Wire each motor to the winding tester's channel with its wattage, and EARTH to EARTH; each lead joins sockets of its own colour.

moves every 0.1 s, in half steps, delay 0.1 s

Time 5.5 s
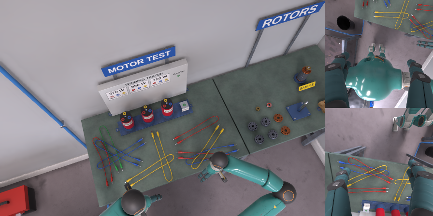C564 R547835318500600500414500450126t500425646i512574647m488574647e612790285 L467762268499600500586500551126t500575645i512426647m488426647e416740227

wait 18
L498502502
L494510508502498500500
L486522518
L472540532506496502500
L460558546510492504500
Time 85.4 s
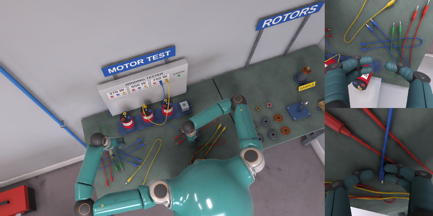C564 R530888378522597502533491594022t500480628i512519630m488519631e585820405 L418840353515598516407519470022t500520629i512481630m488481630e402787269

R502508498i500500501 L500500500
R500506498t500500502
R500504498
hold
R500504500t500499502m500499500
R500502500t500503501i500495501m500495500
Rt500504501
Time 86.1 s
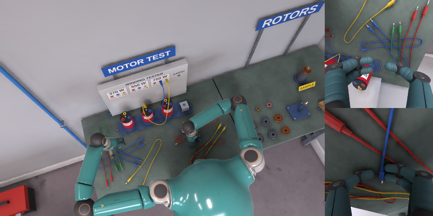C564 R529888377522597501533491594021t500481629i512519630m488519631e585820405 L419840353515598515407519470022t500520629i512481630m488481630e402787269

Ri500495500m500495500
Rt500503500i500495500m500495500
Rt500503500i500495500m500495500
R500502500m500495500
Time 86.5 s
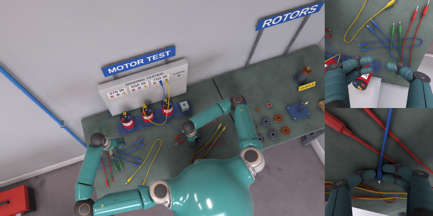C564 R529888377522597502533491594012t500485629i512514630m488513631e585820405 L419840353515598515407519470022t500520629i512481630m488481630e402787269

Rt500503501i500496501m500498500
Rt500498501i500496501m500501500
R500504500t500501499i500499500m500498499
R500504500t500505497i500496498m500494497
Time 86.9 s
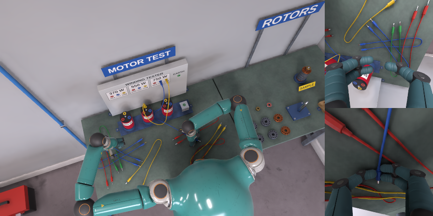C564 R529888377522597502533491594007t500487630i512511630m488511631e585820405 L419840353515598515407519470022t500520629i512481630m488481630e402787269

Rt500509495i500494497m500491496
hold
hold
Rt500509495
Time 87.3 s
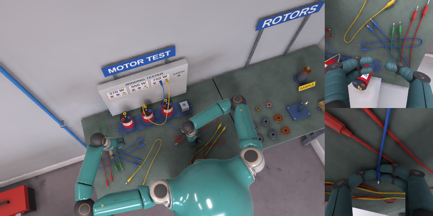C564 R529888377522597502533491594005t500487629i512509629m488510631e585820405 L418840353515598515407519470022t500520629i512481630m488481630e402787269

hold
Ri500494497
hold
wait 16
R500498500t500510494i500493497m500490495
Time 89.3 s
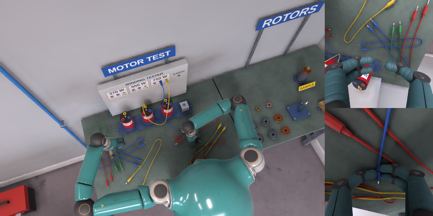C564 R529888377522597501533491594005t500488629i512509629m488510631e585820405 L419840353515598515407519470022t500520629i512481630m488481630e402787269

R500492500t500514491i500490495m500487493
R500482500t500513492m500488493
R498474502t500511494i500493497m500489495
R490464506500500506500i500493496
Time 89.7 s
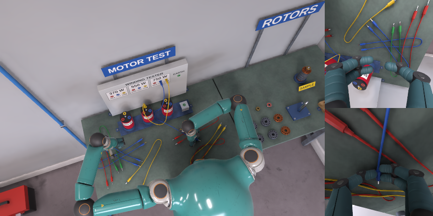C564 R529886377522597501533491594004t500488629i512509630m488510631e585819405 L418840353515598515407519470022t500520629i512481630m488481630e402787269

R482458510502498512500i500492496
R468454516504496520500t500511493
R456452524506496528500
R444446531508494540500
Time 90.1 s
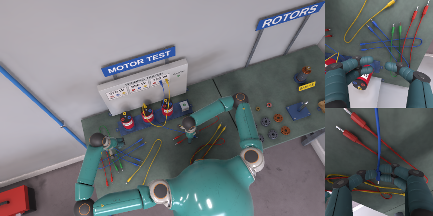C564 R524876380511599504532493595004t500488630i512509630m488510631e586814406 L418840353515598515407519470022t500520629i512481630m488481630e402787269

R434442535509492550500
R430440537511492554500
R430440539513492558500t500512492i500491495m500488493
R430442539513490560500t500514491i500490494e550510497
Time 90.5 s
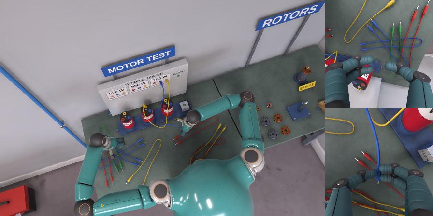C564 R508863388474596511528497596004t500488630i512509630m488510631e593811406 L419840353515598515407519470022t500520629i512481630m488481630e402787269

R430444539515490562500t500515490i500489494m500486492e546518494
R430442537515492562500i500489493
R430440537515492562500t500516489m500485491
R428442539515492560500
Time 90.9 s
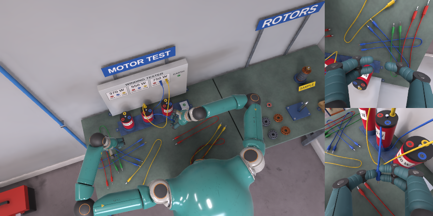C564 R492850397434573518523498597004t500488630i512508630m488510631e602815405 L419840353515598515407519470022t500520629i512481630m488481630e402787269

R426444541515492558500
R422444541515494556500
R420450541515496552500
R422476535512496540500e452564490
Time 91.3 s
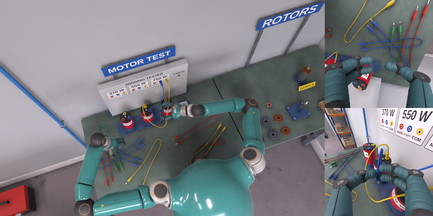C564 R475836406409537520519495598004t500488630i512508630m488510631e602827403 L419840353515598515407519470022t500520629i512481630m488481630e402787269

R428504527508498528500e446554487
R450516515504500516500
R472516508502500506500
R488512504t500514490i500490494m500486492
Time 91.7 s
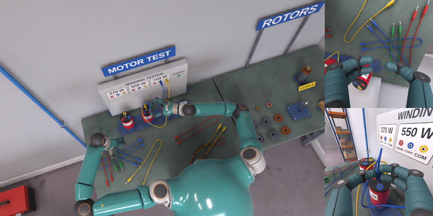C564 R462836411404519520519493598004t500488630i512508630m488510631e592838401 L418840353515598515407519470022t500520629i512481630m488481630e402787269

R494506500t500511493i500492496m500489494
R496504500
hold
hold
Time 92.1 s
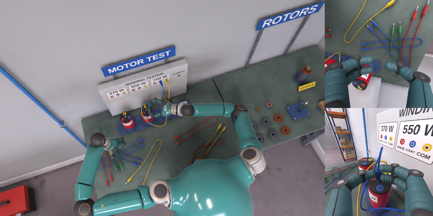C564 R460838411404519520519493598004t500488630i512509630m488510631e590839400 L418840353515598515407519470022t500520629i512481630m488481630e402787269

hold
hold
hold
hold
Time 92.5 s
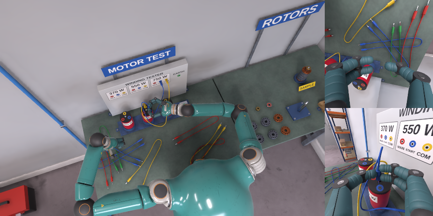C564 R460838411404519520519493598004t500488630i512509630m488510631e590839400 L419840353515598515407519470022t500520629i512481630m488481630e402787269

R502506504500500504500
R506514506500500508500
R506518506500500508500
R502514504500500506500
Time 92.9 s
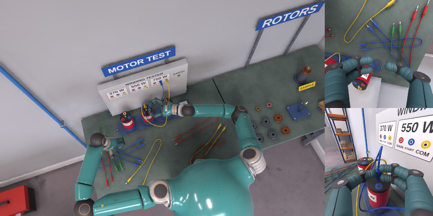C564 R461840412403515520519494598004t500488630i512509630m488510631e592844399 L419840353515598515407519470022t500520629i512481630m488481630e402787269

R500514500500500504500
R500514500
R500514502
R500512500
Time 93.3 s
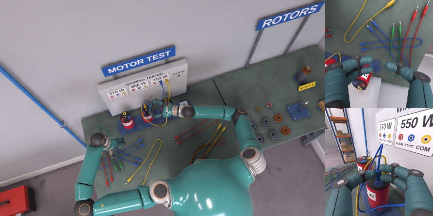C564 R461843412403513520519494598004t500488630i512509630m488510631e592846397 L418840353515598515407519470022t500520629i512481630m488481630e402787269

R500512500
R500512502t500512492i500491495m500488494
Rt500514491i500490494m500487493
Rt500515490i500489493m500486492
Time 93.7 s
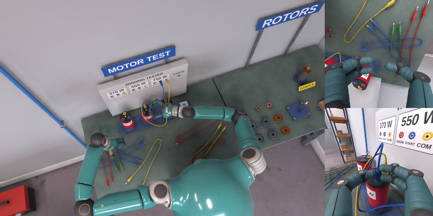C564 R461844412403513520519494598004t500488630i512509630m488509631e592847397 L419840353515598515407519470022t500520629i512481630m488481630e402787269

Rt500516489i500488493m500485491
hold
R500506502
R500512502
R500520502
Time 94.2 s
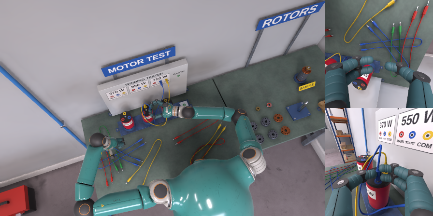C564 R461844412403513520519494598004t500488630i512508630m488509631e592848397 L419840353515598515407519470022t500520629i512481630m488481630e402787269

R500524502
R500524502
R500520502
hold
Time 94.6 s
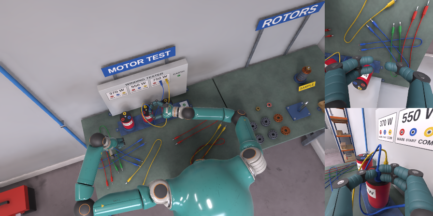C564 R461846412403512520519494598004t500488630i512508630m488509631e592849396 L419840353515598515407519470022t500520629i512481630m488481630e402787269

hold
hold
hold
R502510502
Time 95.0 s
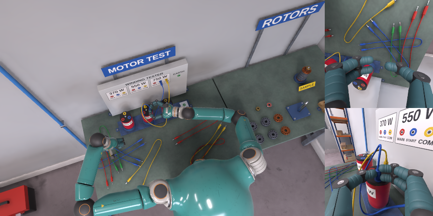C564 R461846412403512520519494598004t500488630i512508630m488509631e592849396 L419840353515598515407519470022t500520629i512481630m488481630e402787269

R502504502
R500500502
R500498502
hold
